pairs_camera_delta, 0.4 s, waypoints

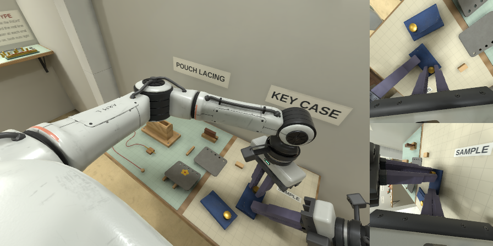R 202 237 461, -66 7 75, 44 85 31, 0. L 219 200 501, 0 75 67, -37 -62 70, 19. Base. Camera 509, 0 -75 -67

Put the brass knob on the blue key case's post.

R: position x=-1 y=+3 z=+2 rotation rx=-0.5 ry=+0.0 rz=-0.3 grip=+5 | L: position x=+0 y=+1 z=+1 rotation rx=+0.0 ry=+37.4 rz=+33.5 grip=-5 | base forward=+0 left=+0 turn_left=+0.0
